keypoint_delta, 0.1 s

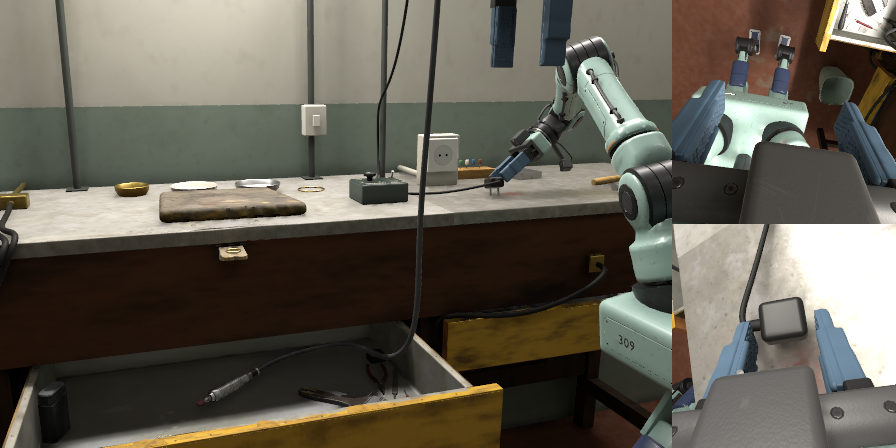R 388 223 1447, -73 63 -28, -14 26 96, 50. L 231 -25 782, 0 100 0, -30 0 95, 94. Camera 599, 0 23 97, 100 0 0

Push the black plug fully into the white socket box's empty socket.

R496504498500500501500499501 L500500500
